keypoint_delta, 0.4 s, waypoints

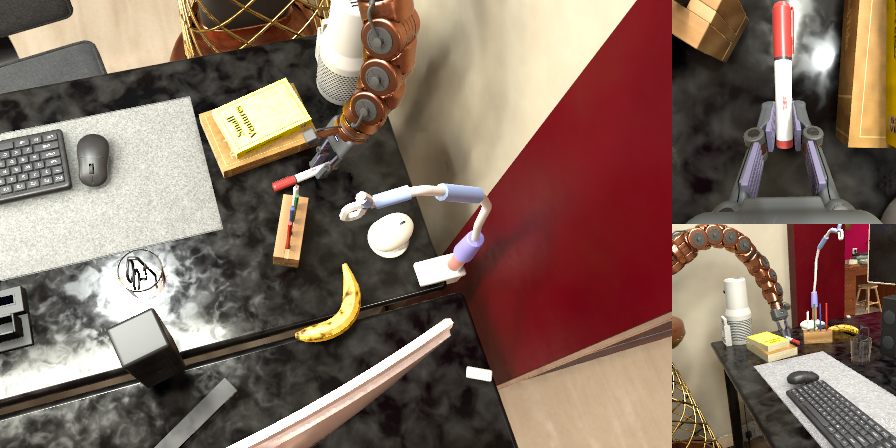R 89 1284 607, -39 90 -20, -46 0 89, 16. Camera 1309, 9 93 35, 100 -9 0

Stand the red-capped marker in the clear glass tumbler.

R481413507494488479521500453
